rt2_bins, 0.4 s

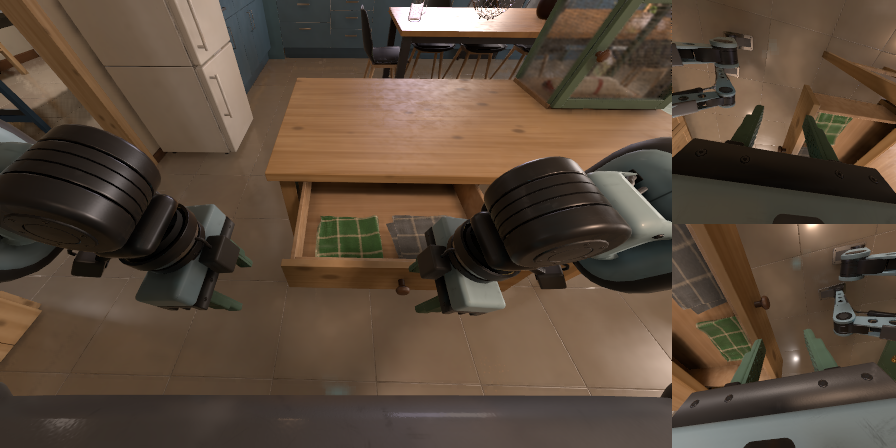R 363 -136 847, 10 18 -98, -99 2 -10, 55. L 359 148 873, 9 -17 -98, 100 -2 10, 55. Base. Head 0 52. Camera 220 0 1192, 62 0 -79, 0 -100 0

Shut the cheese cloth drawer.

0 128 128 128 128 128 128 129 128 128 128 128 128 128 127 115 128 128 128 128
